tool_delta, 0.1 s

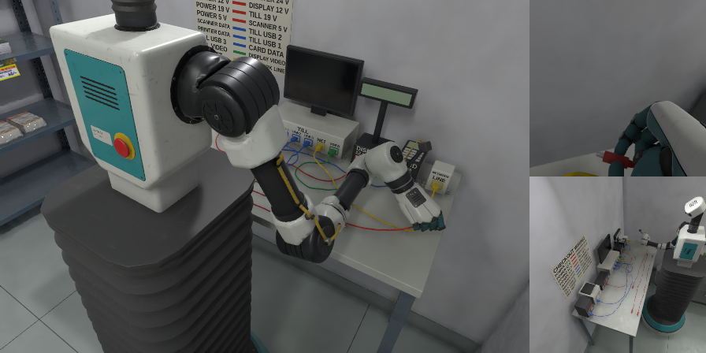R 451 646 693, 44 88 19, 39 0 -92, 1, tips 17 35 107, 19 55 108, 7 45 63, -10 43 56, -22 42 51. Base. Camera 695, 2 59 81, 100 -3 0

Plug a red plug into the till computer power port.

R500500500500500500499t501507497i501493496m500500500r500500500l501499501 B500500500
